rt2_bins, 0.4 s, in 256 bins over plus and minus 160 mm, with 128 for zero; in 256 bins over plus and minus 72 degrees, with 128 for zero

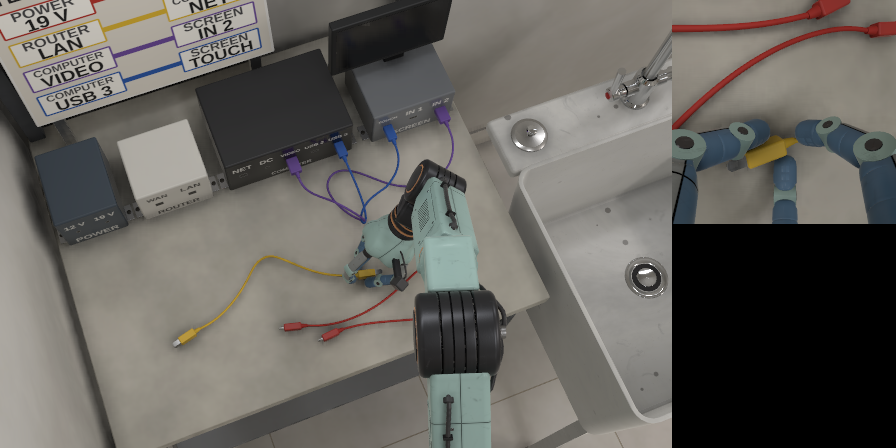R 462 -133 19, -3 50 -87, 84 48 25, 23, tips 0 -20 145, 16 9 146, -17 11 146. Base. Camera 83 145 1454, 31 -18 -93, -48 -88 1

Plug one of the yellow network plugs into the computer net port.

0 128 129 130 128 128 128 215 128 132 127 123 125 126 133 124 126 128 128 128
